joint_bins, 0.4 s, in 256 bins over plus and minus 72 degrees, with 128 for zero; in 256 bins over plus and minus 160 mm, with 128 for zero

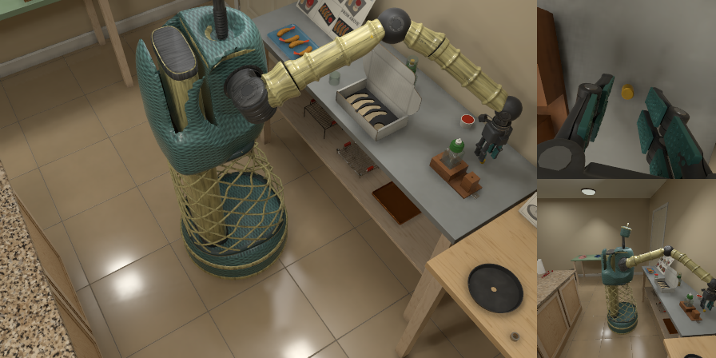R joints 113 3 -49 71 49 -63 45, 828 -621 58, -1 0 -100, 99 -16 -1, 40. Torso joints 635. Base. Camera -401 -1418 1569, 24 55 -80, 91 -42 -2

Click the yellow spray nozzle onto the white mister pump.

125 129 130 128 129 132 128 73 128 128 128 128
